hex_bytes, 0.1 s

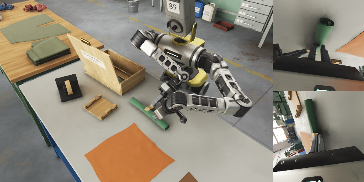R 93 743 750, -70 61 -37, 46 79 41, 1. L 101 740 665, -33 86 38, -75 0 -66, 16. Base. Camera 780, 0 66 76, 100 0 0

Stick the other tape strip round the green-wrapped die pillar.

800800800800800800D9A800800800800800800DB7800800800
